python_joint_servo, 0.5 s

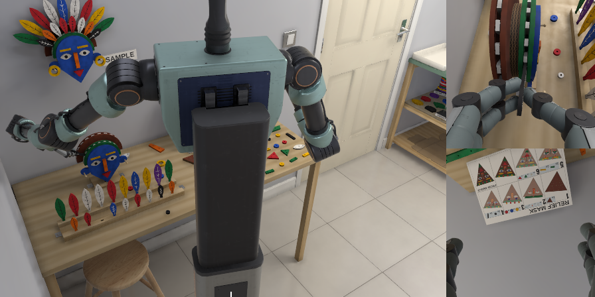R joints -1 23 135 25 -78 -76, 527 -238 1225, 77 19 -60, -15 98 12, 126, tips 0 -75 146, 12 74 147, -12 74 147. L joints 23 43 39 81 -81 -21, 497 504 985, 29 -57 -77, -92 -38 -7, 0, tips 0 9 145, 12 -6 146, -12 -6 146. Torso joints 930. Base. Camera -938 203 1979, 79 -18 -58, -21 -98 1
right.servo_j([-0.010, 0.395, 2.356, 0.428, -1.353, -1.328])
right.gripper.move(0.126)
right.move_thumb(0.000, -0.075, 0.146)
right.move_index(0.012, 0.074, 0.147)
right.move_middle(-0.012, 0.074, 0.147)
left.servo_j([0.398, 0.751, 0.689, 1.411, -1.421, -0.364])
left.gripper.move(0.000)
left.move_thumb(0.000, 0.009, 0.145)
left.move_index(0.012, -0.006, 0.146)
left.move_middle(-0.012, -0.006, 0.146)
torso.move(0.930)
base.move(0.000, 0.000, 0.000)

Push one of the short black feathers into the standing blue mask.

left.servo_j([0.375, 0.720, 0.728, 1.400, -1.387, -0.329])
left.move_thumb(0.000, -0.010, 0.135)
left.move_index(0.012, 0.009, 0.139)
left.move_middle(-0.012, 0.009, 0.139)
